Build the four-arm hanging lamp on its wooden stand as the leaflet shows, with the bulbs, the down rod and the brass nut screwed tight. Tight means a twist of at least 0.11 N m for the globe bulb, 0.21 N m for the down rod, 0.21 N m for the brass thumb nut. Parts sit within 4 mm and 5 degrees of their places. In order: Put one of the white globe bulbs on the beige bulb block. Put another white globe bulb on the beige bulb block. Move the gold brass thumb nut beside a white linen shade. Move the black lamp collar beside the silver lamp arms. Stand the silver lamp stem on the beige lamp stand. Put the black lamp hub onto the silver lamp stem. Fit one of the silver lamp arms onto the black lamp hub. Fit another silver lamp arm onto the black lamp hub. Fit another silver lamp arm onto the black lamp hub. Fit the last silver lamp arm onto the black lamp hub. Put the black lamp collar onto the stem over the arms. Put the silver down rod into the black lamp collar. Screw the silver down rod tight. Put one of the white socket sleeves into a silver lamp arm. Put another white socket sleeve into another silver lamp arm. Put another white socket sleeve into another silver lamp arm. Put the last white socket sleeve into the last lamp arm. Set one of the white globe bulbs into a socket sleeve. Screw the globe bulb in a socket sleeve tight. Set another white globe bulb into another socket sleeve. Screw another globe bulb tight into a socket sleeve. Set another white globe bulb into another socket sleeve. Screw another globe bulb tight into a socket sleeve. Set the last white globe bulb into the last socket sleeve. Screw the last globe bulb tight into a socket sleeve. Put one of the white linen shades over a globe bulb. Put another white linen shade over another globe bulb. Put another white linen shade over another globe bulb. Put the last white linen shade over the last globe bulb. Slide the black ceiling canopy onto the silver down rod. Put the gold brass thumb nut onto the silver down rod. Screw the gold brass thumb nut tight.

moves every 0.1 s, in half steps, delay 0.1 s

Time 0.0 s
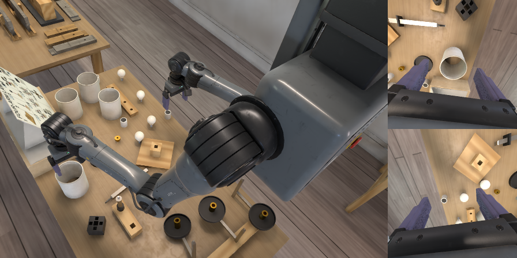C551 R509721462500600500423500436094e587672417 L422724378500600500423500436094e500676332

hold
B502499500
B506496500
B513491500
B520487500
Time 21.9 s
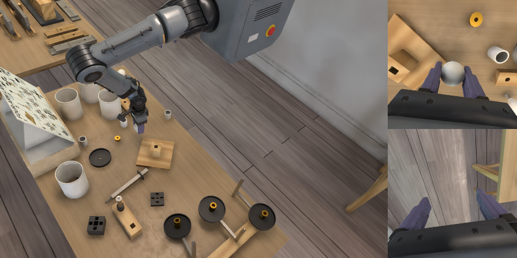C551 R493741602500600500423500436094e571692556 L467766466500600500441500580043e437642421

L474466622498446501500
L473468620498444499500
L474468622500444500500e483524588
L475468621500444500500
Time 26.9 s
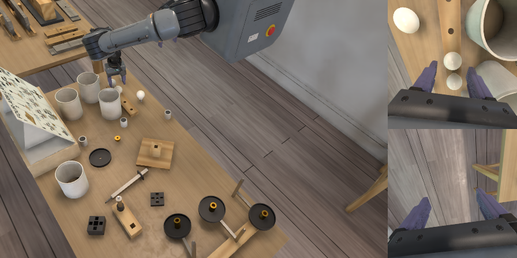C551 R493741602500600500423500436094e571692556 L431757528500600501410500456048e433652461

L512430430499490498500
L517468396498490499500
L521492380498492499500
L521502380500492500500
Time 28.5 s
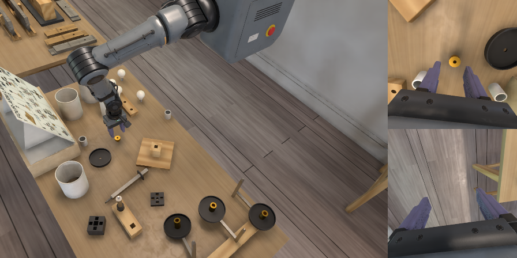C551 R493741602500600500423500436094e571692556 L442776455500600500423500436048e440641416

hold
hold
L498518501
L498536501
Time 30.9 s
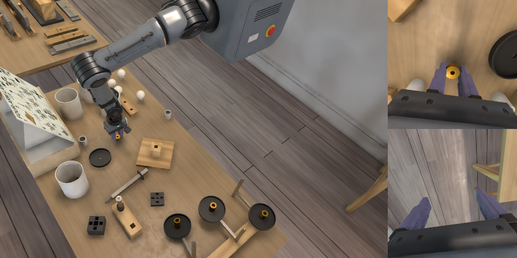C551 R493741602500600500423500436094e571692556 L441780455500600500423500436027e440644418

L433482543
L419494558
L413500560
L435518543e489528551
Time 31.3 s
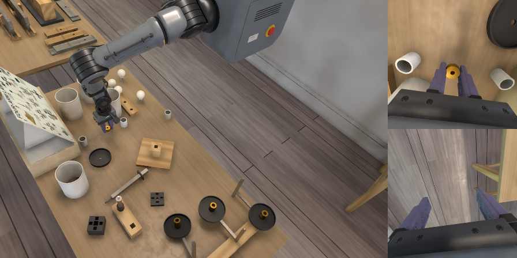C551 R493741602500600500423500436094e571692556 L424778466500600500423500436027e438647425

L465534522
L486536508
L498528501
L500514500
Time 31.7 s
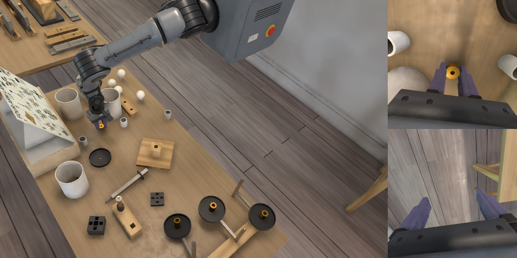C551 R493741602500600500423500436094e571692556 L420785470500600500423500436027e438653432

hold
hold
L500500500500500500519
hold
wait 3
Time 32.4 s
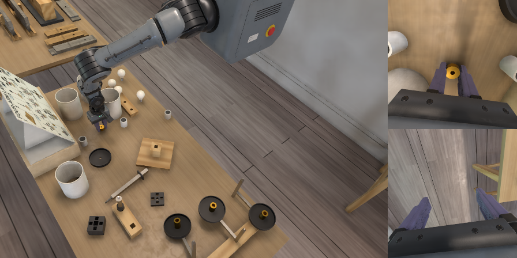C551 R493741602500600500423500436094e571692556 L420785470500600500423500436033e438654432

hold
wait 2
R499500502
R492494508505496503500
R483486521512490505500
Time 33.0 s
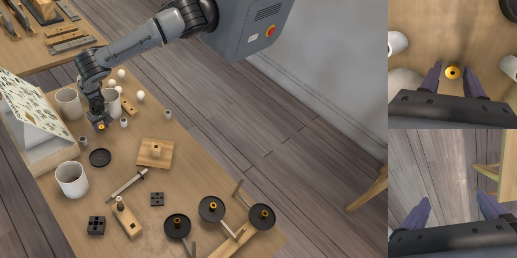C551 R492740602500600500423500436094e571692557 L420785470500600500423500436046e438654432

R471476537519486509500
R458464549528480513500
R445448557536472517500
R436438559541464520500
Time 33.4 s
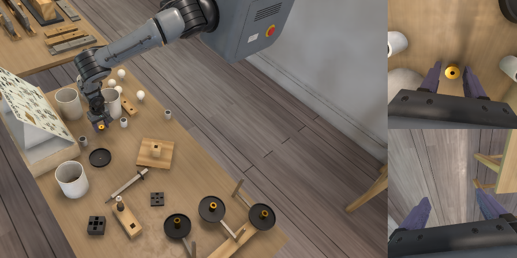C551 R485734611491598518432507427094e571690564 L420785470500600500423500436046e438654432

R426426556543456521500e508478558
R418418548545448521500e510470568
R418416533547442520500e514466573
R421420514547434518500e519462576
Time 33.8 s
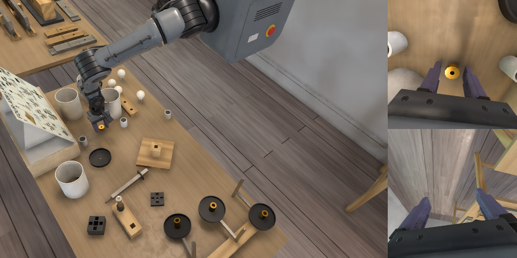C551 R468717622466584541459526413094e573684578 L420785470500600500423500436046e438654432

R431430492544428515500e522454579
R449448475538424508500e528446579
R474472468532424502500e534442576
R501494473522432498500e538444570
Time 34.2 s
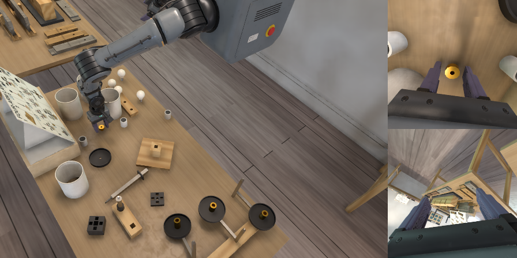C551 R455704620437567539504553415094e579672595 L419785470500600500423500436046e438653432

R524510483512438497500e545444564
R542520488505442495500e550442559
R562524493497446490500e552442552
R583528493492450488500e557440547
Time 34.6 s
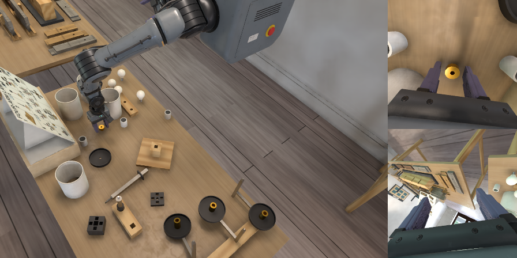C551 R461706616427567513542559431094e589660608 L420785470500600500423500436046e438654432

R600528495487456485500e559440542
R615526497483460482500e560440535
R624520497478464481500e558442530
R628510498474470482500e558444523
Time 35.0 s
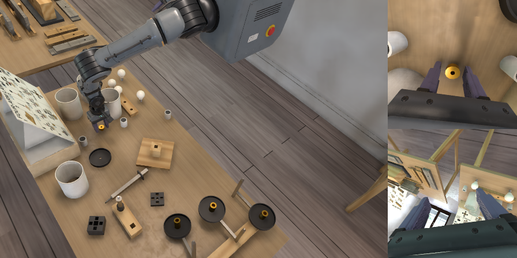C551 R484712615436575483569546444094e603647615 L420785470500600500423500436046e438653432

R630502497472476481500e555446518
R628494496470482481500e555454510
R619486494469488486500e552458508
R610480492470490488500e551462503
